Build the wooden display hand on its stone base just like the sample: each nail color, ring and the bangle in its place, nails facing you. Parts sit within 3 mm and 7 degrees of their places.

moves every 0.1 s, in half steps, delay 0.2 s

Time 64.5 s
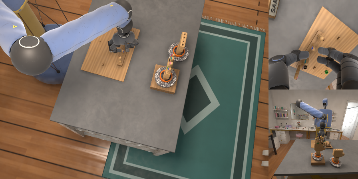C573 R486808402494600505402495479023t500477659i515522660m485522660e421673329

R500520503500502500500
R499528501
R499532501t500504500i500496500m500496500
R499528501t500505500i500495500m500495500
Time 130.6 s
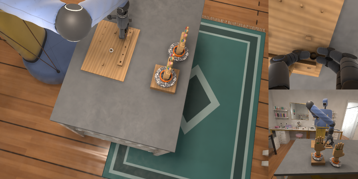C573 R485832442500600500511500599017t500480658i515520660m485520660e449680362

Rt500497500i500495500m500501500
Ri500495500
Ri500496500
Ri500496500
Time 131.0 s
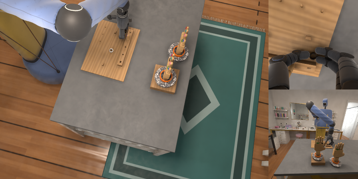C573 R485832442500600500511500599016t500478658i515514660m485519660e448680362

Ri500496500
Rt500501500i500501500
Rt500503500i500500499m500498500
Rt500504499i500499499m500497499
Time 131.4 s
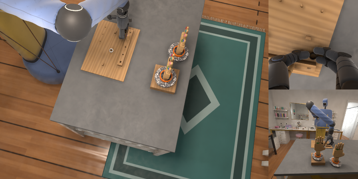C573 R485832442500600500511500599014t500478658i515509660m485519660e448680362

hold
Rt500503499
R499490501m500497499
R499476501
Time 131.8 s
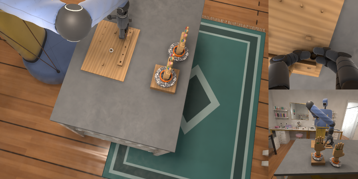C573 R485832442500600500511500599011t500480658i515509659m485518660e448681362

R503450503500502500500i500499500m500496499
R510420502500504500500e485450495
R524400497500512500500e479438492
R542392489499522501500e479444492
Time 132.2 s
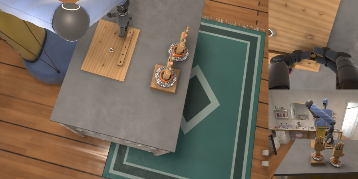C573 R486825442500600500513500599010t500481658i515508659m485518660e447677361

R559396484499530501500e482452495
R573404479499536501500e488460505
R584414477500540500500e494472508
R592420476500542500500e501480516
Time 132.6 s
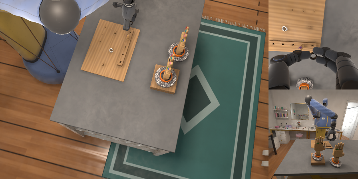C573 R497802438500600500531500595010t500481658i515508658m485518660e442664359

R595428473500542500500e508486523
R599434474500544500500e514492530
R602438472499546499500e521500538
R603444470499546499500e526506544
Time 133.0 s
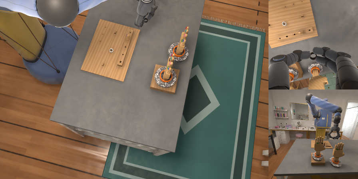C573 R518786432500600501560500580010t500481658i515508658m485518660e442658362

R606452470499548499500e533510557
R609456468499550499500
R605462469499548499500
R599472472497546497500
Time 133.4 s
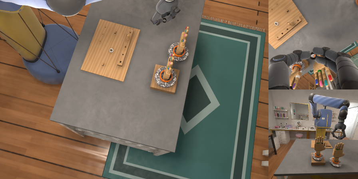C573 R541774425499600501585500553010t500481658i515508658m485518660e447658372

R586482475497542497500
R567492482497534497500e540538582
R547500486497524497500
R527506494497514497500
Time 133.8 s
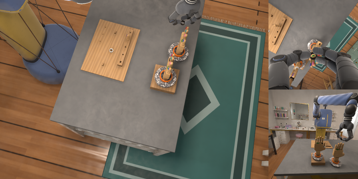C573 R562769419499600501598501522010t500481658i515508658m485518660e455664388

R510510499
hold
hold
hold
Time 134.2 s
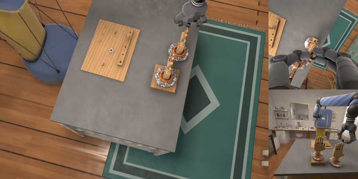C573 R568771417500600500599500513010t500481658i515508658m485518660e459669396

hold
hold
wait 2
R496506501
R496514501
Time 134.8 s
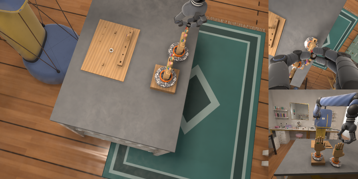C573 R568771417500600500599500513010t500481658i515508658m485518660e459668396

R497518500t500503500m500495498
R499516501
R497516503500502500500
R497516503
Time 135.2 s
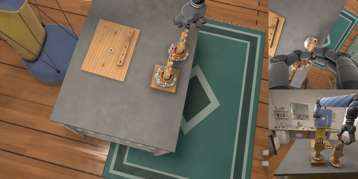C573 R568774417500600500599500513009t500481658i515508658m485518660e459670395

R497518503
R497522503
R497532503
R496540501
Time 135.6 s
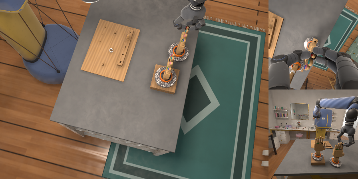C573 R568778417500600500599500512009t500481659i515508658m485518661e460673395

R496540501
R497534503
R497524503
R497514503
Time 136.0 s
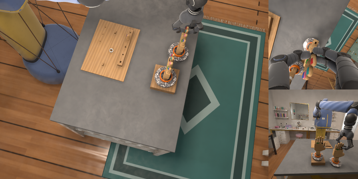C573 R568787417500600500599500512009t500481659i515508658m485518661e461678394

hold
R497498503
hold
hold
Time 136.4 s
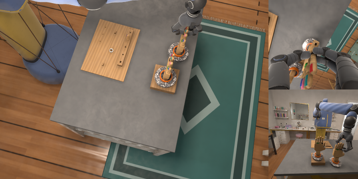C573 R568791417500600500599500513009t500481659i515508658m485518661e461681394

Rt500501499m500497498
Rt500501500m500499500
Rt500498500i500502500m500502500
Rt500497500i500503500m500503500
Rt500496500i500505500m500504500
Rt500496500i500510501m500504500
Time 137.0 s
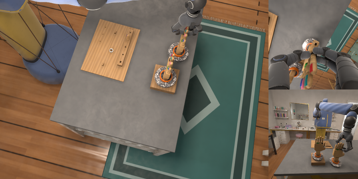C573 R568791417500600500599500513010t500481659i515508659m485519661e461681394

Rt500498500i500510501m500501500
Ri500508501m500499499
hold
Rt500501500
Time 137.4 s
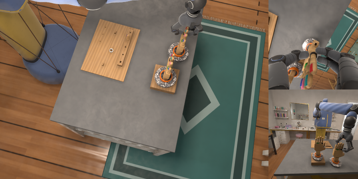C573 R568791417500600500599500513021t500476659i515517659m485523661e461681394

R497488503e506498521
R497472503e505488523
R496444504e502480520
R494414503
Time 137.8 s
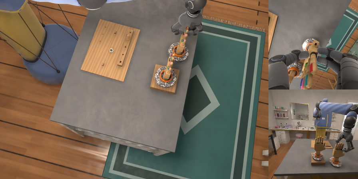C573 R568790417500600500599500513022t500477659i515521660m485522660e461679394

R483404502t500499500i500501500
R464422506500498500500
R443458509497496500500e472444463
R425496510497496500500e467456443
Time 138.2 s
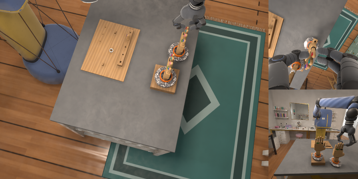C573 R567774417501600500599499513022t500477659i515521660m485522660e459669393

R412518513500496500500e468484426
R400534513500496500500e465500418
R389546515499496499500e465508418
R383556518499496499500e466516422
